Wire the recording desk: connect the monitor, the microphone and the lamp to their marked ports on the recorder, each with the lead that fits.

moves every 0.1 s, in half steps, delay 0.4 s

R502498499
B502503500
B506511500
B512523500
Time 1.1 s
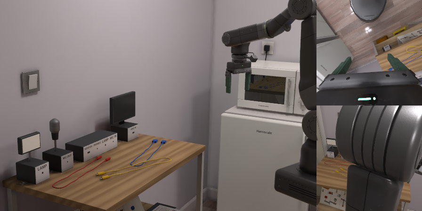C513 R589595746500600500421500438110e634501673

B517534500
R492502496 B522542500
B525549500
B528553500
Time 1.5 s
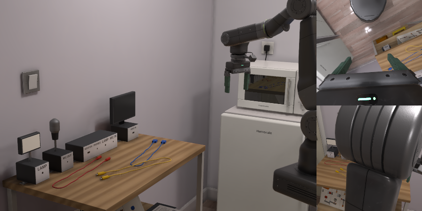C513 R584595745500600500421500438110e629501672

B529555499
B529555499
B527553500
B524547500
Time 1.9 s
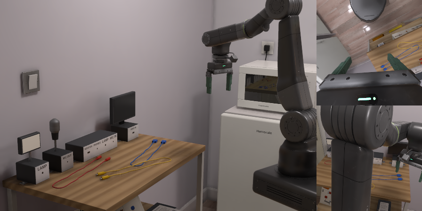C513 R560595740500600500421500438110e605501668

R504498499 B521540500
B516531500
B511521500
B505510500
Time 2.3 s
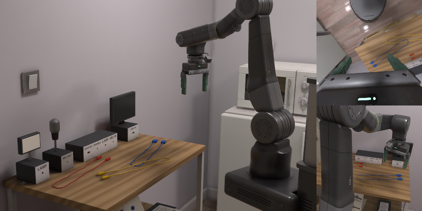C513 R534596736500600500421500438110e580501663

hold
hold
hold
hold
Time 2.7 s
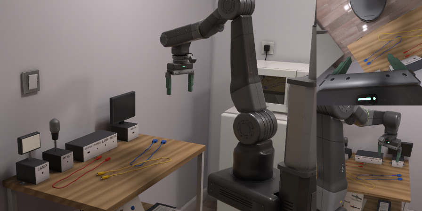C513 R523595734500600500421500438110e569501661

hold
hold
R500496500501498502500
R496494506503494503500
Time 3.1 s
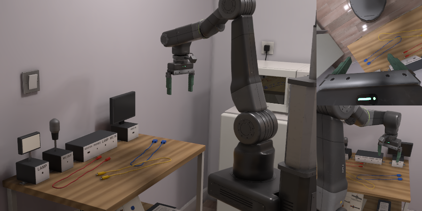C513 R524595734500600500421500438110e569501661

R488486515508486506500
R480476522512476511500
R471466532516466516500
R465460538518462521500
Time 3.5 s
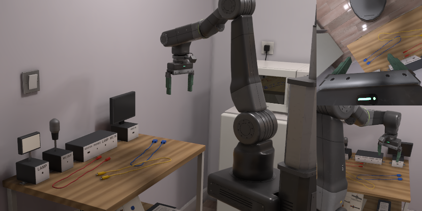C513 R523595735499600501422500437110e569501661

R468464535516464520500
R476470528512472517500
R484482516506482511500
R492490507502492506500
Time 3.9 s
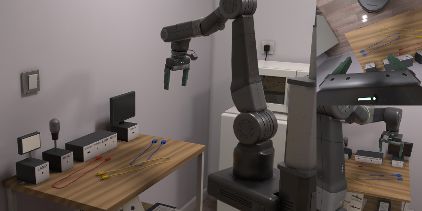C513 R517588741486599510439500420110e570501660

hold
hold
hold
hold
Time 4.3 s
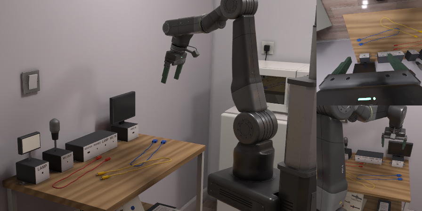C513 R513584746476596513452500412110e571501661

R501498497500498500500
R503498497
hold
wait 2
B501503500
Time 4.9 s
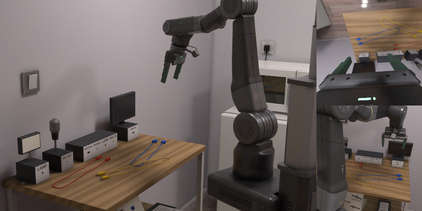C513 R513584746476596513453500412110e571501661

B505511500
B508519500
B507518500
hold
hold
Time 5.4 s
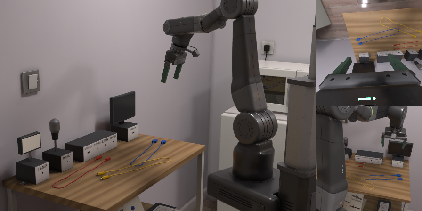C513 R512584745475596513453499412110e569501660

hold
hold
hold
hold
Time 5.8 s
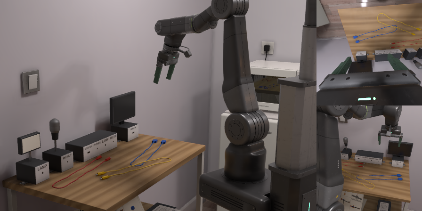C513 R506584743476596513453500412110e564501658

hold
R498502494500498500460
R492508488500496500460
R479522469499488498460
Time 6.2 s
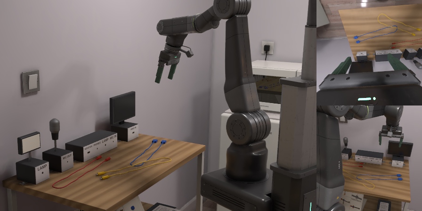C513 R506584744476596513453500412110e564501659

R464538453498480494460
R449552435497472492460
R441564423497468492460
R437566418497466492476
R437566418497464492500
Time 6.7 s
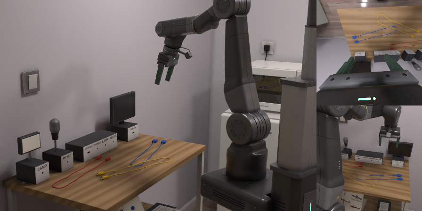C513 R503588739476597511459500409071e563501658

R437568418497464492500
R437568418500464494500
R437568418500464494500
R437566418499464492500
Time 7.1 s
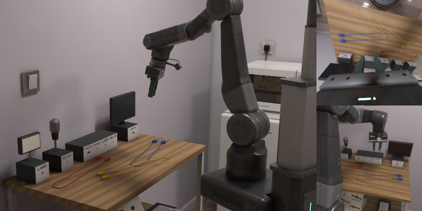C513 R490602723481598503482500402026e554503658

R438566420501464491500
R438568420502466493500
R438568420502466493500
R438566420502464493500
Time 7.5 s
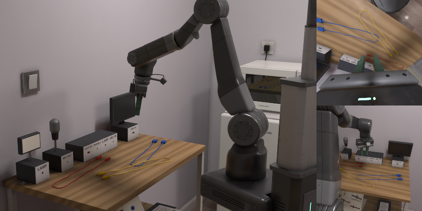C513 R475617705487599499510500400026e541507658

R438564422502464495500
R442562425502466495500
R451554435502472495500
R460544448503478497500
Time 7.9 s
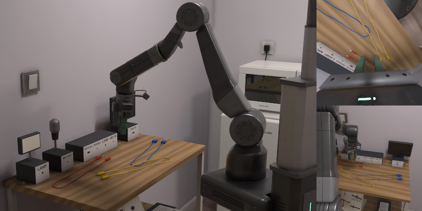C513 R461632687494600498536500407026e524515654

R476526468502484499500
R490512484500492500500
hold
hold
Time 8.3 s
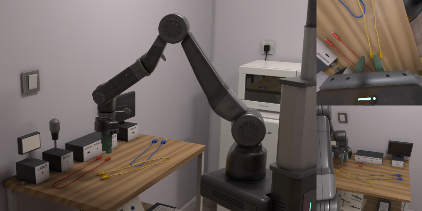C513 R448646672500600499557500418026e511524647

hold
R502498499
hold
R502508499
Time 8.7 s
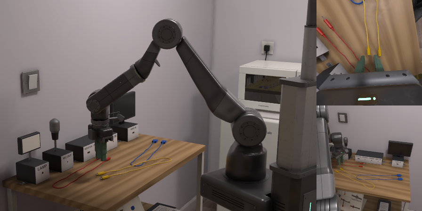C513 R446649669500600500562500421026e509526646

R503520501
R501542502
R501558502
R501556502502502499500
R503544501
R503526501
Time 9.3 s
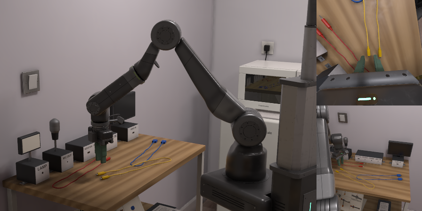C513 R446654669500600500562500421026e506528647

R503512501
hold
hold
R502498499501500502474
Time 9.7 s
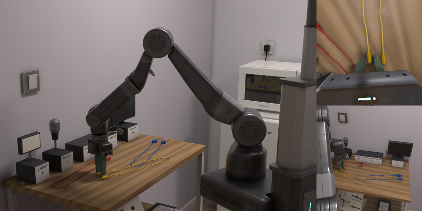C513 R445664669501600500561500421026e500534647

hold
hold
hold
hold
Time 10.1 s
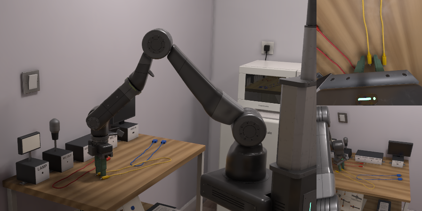C513 R445665669500600501561500421026e500534647

hold
hold
hold
hold
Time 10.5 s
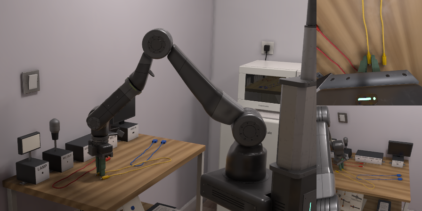C513 R445665669500600501561501421011e500534647

hold
R503496501
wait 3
R502496499
R502490499
R499474496500504500500
R490460491500512500500
R469450477500528500500
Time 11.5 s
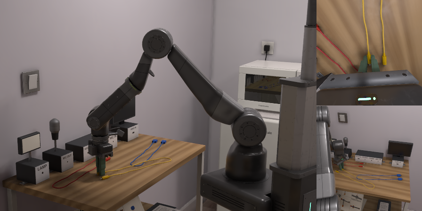C513 R445664669500600501561501421011e500534647

R449448465500544500500
R430456453498560501500
R419470444498570501500
R413488442500574500500
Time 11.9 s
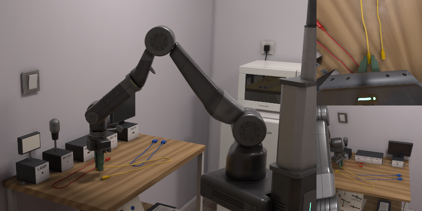C513 R442657667500600501552501414011e503531645

R413500442500574500500
R417508445501572502500
R423512451499566503500
R435516466499550503500
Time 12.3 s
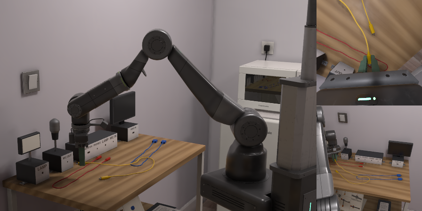C513 R424650655501600500504500400011e497537639

R450518484500532500500
R468518499500516500500
R479516505499506503500
R489508506
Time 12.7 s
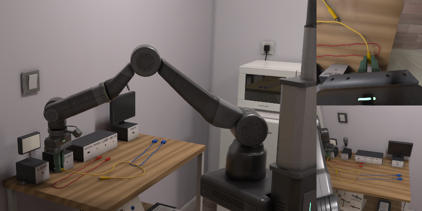C513 R407653645501600500457500409011e488551634

R497504503
hold
hold
hold
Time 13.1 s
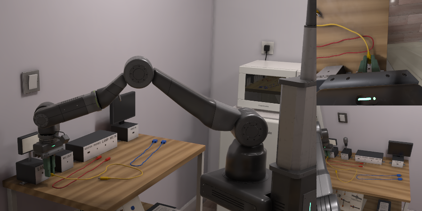C513 R401657645500600500451500413011e484558634

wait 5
R501498502
R499496504
R496496508
R495496510
R494498508
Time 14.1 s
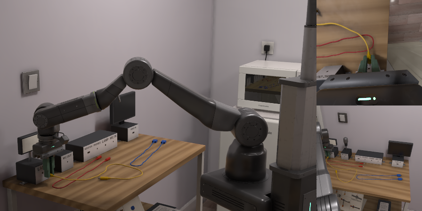C513 R401657646500600500451500413011e484558634

R494498508
R492498507
R490498508
R486498509
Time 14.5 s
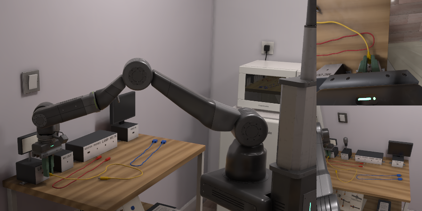C513 R399657647500600500451500413011e483560635

R482498510
R481496511
R481496511
R481496511
